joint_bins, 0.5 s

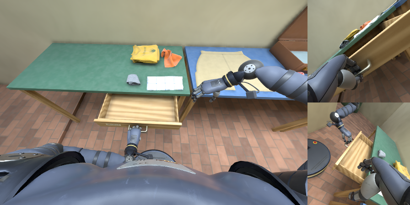R joints 84 70 -95 109 117 -59 -62, 436 -245 933, 0 0 -100, 0 100 0, 74, tips 15 2 125, 21 91 126, 4 91 125, -13 92 122, -27 91 109. L joints 14 39 -96 114 -55 -85 105, 311 108 712, 47 0 -88, -88 1 -47, 0, tips 16 -44 122, 22 -55 124, 5 -54 123, -13 -56 122, -28 -60 109. Torso joints 698. Base. Head 3 58. Camera 120 3 1395, 53 3 -85, 5 -100 0

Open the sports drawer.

128 128 128 128 128 128 128 197 128 128 128 128 128 128 128 128 128 128 128 128 128 128 128 124 128 121 129 121 120 131 0 128 128 128 128 128 128 128 128 128 128 128 128 128 128 128 128 128 128 128 128 128
